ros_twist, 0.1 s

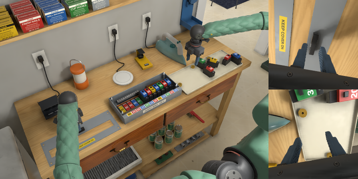R 711 -217 104, 0 1 -100, -100 -9 0, 56. L 714 587 54, 0 0 -100, 100 -4 0, 28. Base. Camera -67 719 1066, 59 -37 -72, -56 -83 -3

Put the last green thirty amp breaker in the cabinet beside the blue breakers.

right_twist: {linear: {x: 0.009, y: -0.262, z: -0.019}, angular: {x: 0.01, y: 0.00, z: 0.05}}
right_gripper: {position: 0.056}
left_twist: {linear: {x: 0.000, y: 0.000, z: 0.000}, angular: {x: 0.00, y: 0.00, z: 0.00}}
left_gripper: {position: 0.028}
cmd_vel: {linear: {x: 0.000, y: 0.000}, angular: {z: 0.00}}
